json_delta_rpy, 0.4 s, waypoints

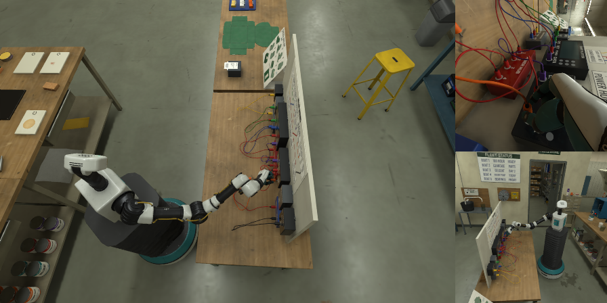R 676 -545 201, 51 -55 -66, 73 68 0, 3, tips 16 35 124, 16 60 125, 6 45 63, -10 43 56, -22 42 50. Base. Camera 159 -759 1562, 31 35 -88, 68 -73 -5

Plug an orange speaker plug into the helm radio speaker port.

{"arm": {"position": {"x": 3.0, "y": -4.6, "z": 0.6}, "rotation": {"roll": 0.1, "pitch": 0.2, "yaw": 0.3}, "grip": 0.00, "thumb": {"thumb_x": 1.2, "thumb_y": 32.1, "thumb_z": -16.0}, "index": {"index_x": 7.0, "index_y": -35.0, "index_z": -20.0}, "middle": {"middle_x": 0.0, "middle_y": 0.0, "middle_z": -0.1}, "ring": {"ring_x": 0.4, "ring_y": -1.2, "ring_z": 1.0}, "little": {"little_x": 0.8, "little_y": -1.0, "little_z": 0.7}}, "base": {"forward": -0.3, "left": -0.3, "turn_left": 0.0}}
